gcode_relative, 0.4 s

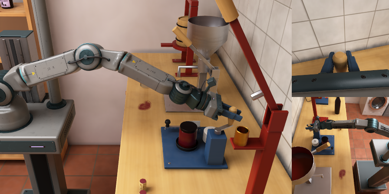R 194 889 202, 16 93 -33, 99 -17 0, 28. Camera 1060 548 776, -87 1 -50, 1 100 1

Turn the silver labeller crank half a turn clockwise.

G91 G1 X12.5 Y12.7 Z-1.6 A-0.1 B0.0 C0.6 S25.5
